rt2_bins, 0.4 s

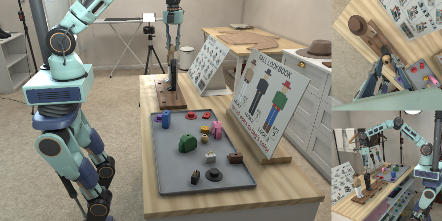R 510 333 276, 0 1 -100, 90 -44 0, 31. Base. Camera 319 -1039 586, 9 89 -45, 99 -11 -2

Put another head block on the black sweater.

0 128 128 108 128 128 128 212 128 128 128
